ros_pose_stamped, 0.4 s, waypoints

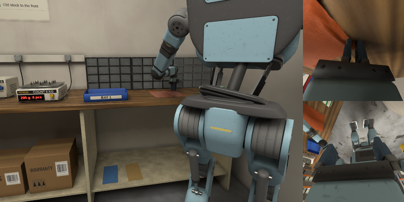R 502 97 1495, 0 0 -100, 0 -100 0, 94. L 637 621 878, 0 0 -100, 100 4 0, 14. Camera -863 -145 1162, 81 54 -23, 56 -83 0
right_pose: {position: {x: 0.5021, y: 0.0967, z: 1.4947}, orientation: {x: 1.000, y: 0.000, z: 0.000, w: 0.000}}
right_gripper: {position: 0.0940}
left_pose: {position: {x: 0.6370, y: 0.6210, z: 0.8778}, orientation: {x: 0.695, y: 0.719, z: 0.000, w: 0.002}}
left_gripper: {position: 0.0136}

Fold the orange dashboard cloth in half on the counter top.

right_pose: {position: {x: 0.5017, y: 0.0968, z: 1.4949}, orientation: {x: 1.000, y: 0.000, z: 0.000, w: 0.000}}
left_pose: {position: {x: 0.6613, y: 0.6216, z: 0.8795}, orientation: {x: 0.691, y: 0.722, z: 0.001, w: 0.003}}
left_gripper: {position: 0.0297}
